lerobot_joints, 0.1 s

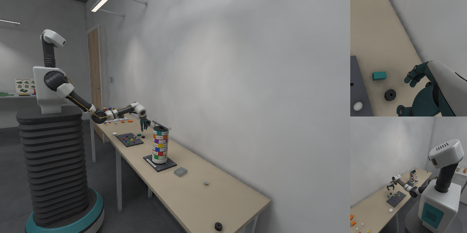R joints 39 1 68 24 -77 -39, 618 -171 89, -1 0 -100, 78 63 -1, 46, tips 15 16 124, 24 78 125, 6 77 125, -10 40 66, -21 39 59. Torso joints 405. Base. Camera -40 -1459 609, 59 76 -26, 80 -60 7
{"j1.pos": 38.6, "j2.pos": 1.0, "j3.pos": 67.8, "j4.pos": 23.6, "j5.pos": -77.0, "j6.pos": -38.6, "grip.pos": 48, "thumb_x.pos": 15.0, "thumb_y.pos": 16.4, "thumb_z.pos": 124.2, "index_x.pos": 23.5, "index_y.pos": 77.7, "index_z.pos": 125.4, "middle_x.pos": 6.4, "middle_y.pos": 77.0, "middle_z.pos": 125.1, "ring_x.pos": -9.8, "ring_y.pos": 40.4, "ring_z.pos": 66.1, "little_x.pos": -21.0, "little_y.pos": 38.8, "little_z.pos": 59.3, "t1.pos": 404.6, "forward.pos": 0.0, "left.pos": 0.0, "turn_left.pos": 0.0}

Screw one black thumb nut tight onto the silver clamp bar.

{"j1.pos": 38.8, "j2.pos": -0.3, "j3.pos": 62.4, "j4.pos": 23.5, "j5.pos": -72.1, "j6.pos": -41.3, "grip.pos": 48, "thumb_x.pos": 15.4, "thumb_y.pos": 16.0, "thumb_z.pos": 123.7, "index_x.pos": 23.6, "index_y.pos": 77.7, "index_z.pos": 125.4, "middle_x.pos": 6.4, "middle_y.pos": 77.1, "middle_z.pos": 125.1, "ring_x.pos": -9.9, "ring_y.pos": 40.3, "ring_z.pos": 65.4, "little_x.pos": -21.5, "little_y.pos": 39.0, "little_z.pos": 58.4, "t1.pos": 404.6, "forward.pos": -0.2, "left.pos": 0.0, "turn_left.pos": 0.0}
